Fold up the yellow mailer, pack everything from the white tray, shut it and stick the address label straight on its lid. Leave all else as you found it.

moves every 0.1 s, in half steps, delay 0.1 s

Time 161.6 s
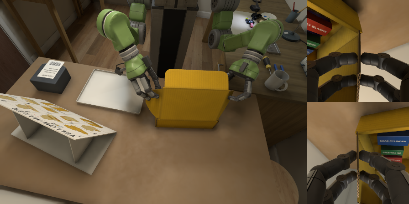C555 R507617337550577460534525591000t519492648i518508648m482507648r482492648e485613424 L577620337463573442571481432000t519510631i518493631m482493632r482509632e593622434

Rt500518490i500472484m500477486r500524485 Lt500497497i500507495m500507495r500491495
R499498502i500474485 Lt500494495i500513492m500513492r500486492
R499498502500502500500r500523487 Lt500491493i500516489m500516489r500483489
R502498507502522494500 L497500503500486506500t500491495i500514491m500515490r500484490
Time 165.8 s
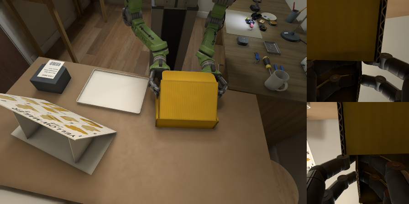C555 R515634354499507400600499498000t518493646i518506646m482507646r482494646e477624483 L572634350500507400600501500013t519516630i518487630m482486630r482514631e598626485

Lm500496500r500504500
hold
hold
L499498508t499502500i500498500m500498500r500502500
L503496541500498500500t499508500i500492500m500492500r500507500
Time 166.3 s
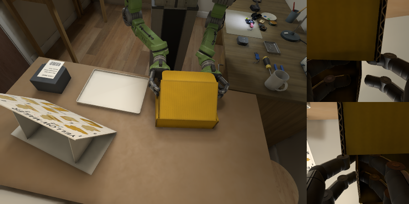C555 R515634354499507400600499498000t518493646i518506646m482507646r482494646e477624483 L572634350500507400600502500020t519518630i518482630m482482630r482518631e598626485

L514492572500492500500t500513501i500487500m500487500r500513500
L538488569500482500500r500511500
L563484546499474497500
L573482520504474489500t500502500
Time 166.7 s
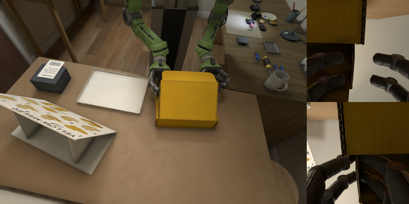C555 R515634354498507400600499498000t518493646i518506646m482507646r482494646e477625483 L578632362508508401600502508043t519530631i518470631m482470630r482530631e604621495

L570484504511478478500
L552486496521494467500t500500499
L533486494528508459500
L521484494532518454500e463494505
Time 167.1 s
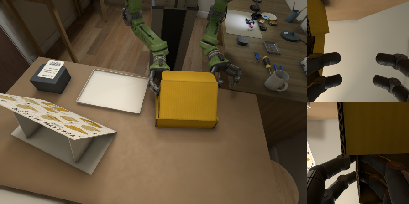C555 R515634354498507400600499498000t518493646i518506646m482507646r482494646e477624483 L591630363519515403597482516046t519531631i518469631m482469630r482531631e599621498

L516486497535520452500e465492497
Re500492500 L512486496535522452500e467492485
Re500500500 L513484494538526447500e470500469
L513484494543530440500
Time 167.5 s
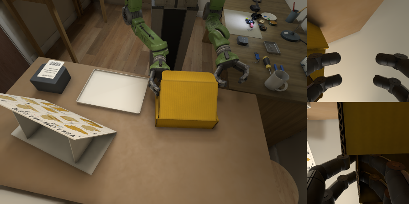C555 R515634354498507400600499498000t518493646i518506646m482507646r482494646e477623483 L594628362513533406587450495046t519531630i518469631m482469630r482531631e592620495

L513482494545532439500
L513484492546530437500
L511480487545532441500
L503472478545536447500
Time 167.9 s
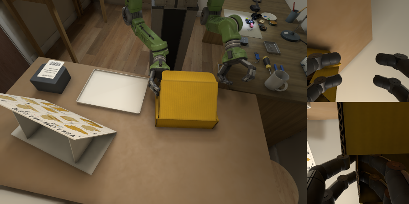C555 R515634354498507400600499498000t518493646i518506646m482507646r482494646e477623483 L597625361513555417554426460046t519531630i518469631m482469630r482531631e590622480

L488460460547544459500
Re500502500 L469448446547548471500e498462333
Re500504500 L451444438546548481500e496438334
Re501504498 L436448439544544489500e492420352
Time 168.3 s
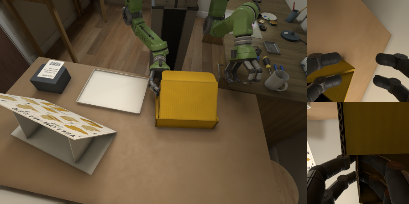C555 R515634354498507400600499498000t518493646i518506646m482507646r482494646e477624483 L593617352507575435516435426046t519531630i518469631m482469630r482531631e589616449

L417464452535532495500
L402486466530518499500
L392504475525506500500
L389508478521502501500
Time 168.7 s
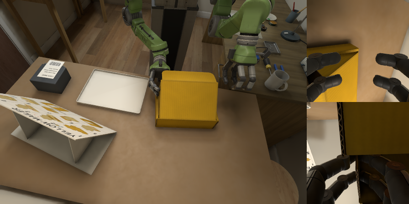C555 R515634354498507400600499498000t518493646i518506646m482507646r482494646e477624483 L575612343500589455498455411046t519531630i518469631m482469630r482531631e584603429

R500498500 L387512480521500501500
Ri500476487r500519490 L392514481521500501500
L428524487
L472536497504500501500
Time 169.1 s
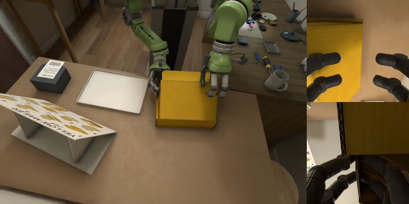C555 R515634354498507400600499498000t518493646i518506646m482507646r482494646e477624483 L553615339500595469498469405046t519531630i518469631m482469630r482531631e574596420

L497530503
L503512503
hold
hold
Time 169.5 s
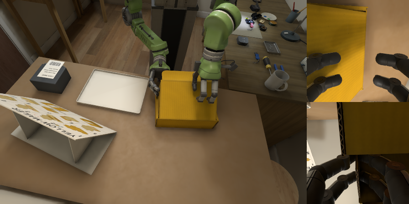C555 R515634354498507400600499498000t518493646i518506646m482507646r482494646e477624483 L552619339500595469498469405046t519531630i518469631m482469630r482531631e574599421

hold
hold
L502500501
L504500501
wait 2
